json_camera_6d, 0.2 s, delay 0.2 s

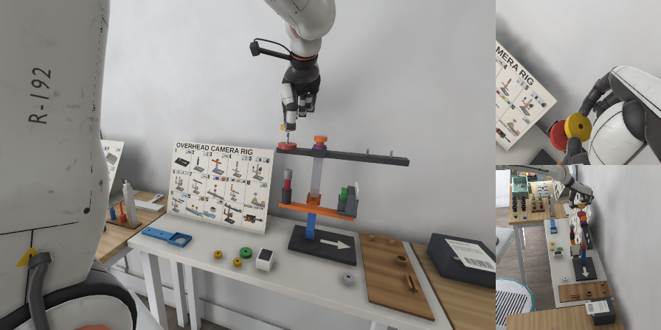R 121 -104 662, 0 95 32, 12 -32 94, 23, tips 23 36 155, 24 96 156, 9 64 89, -14 61 80, -31 60 72. Camera 481, 1 -95 -31
{"arm": {"position": [0.121, -0.104, 0.662], "rotation": [-0.993, -0.035, 0.116, 0.121, -0.315, 0.941], "gripper": 0.023, "thumb": [0.023, 0.036, 0.155], "index": [0.024, 0.096, 0.156], "middle": [0.009, 0.064, 0.089], "ring": [-0.014, 0.061, 0.080], "little": [-0.031, 0.060, 0.072]}}

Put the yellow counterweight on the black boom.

{"arm": {"position": [0.123, -0.096, 0.666], "rotation": [-0.993, -0.032, 0.116, 0.121, -0.303, 0.945], "gripper": 0.008, "thumb": [0.026, 0.054, 0.149], "index": [0.026, 0.082, 0.151], "middle": [0.009, 0.064, 0.089], "ring": [-0.014, 0.062, 0.079], "little": [-0.031, 0.060, 0.072]}}
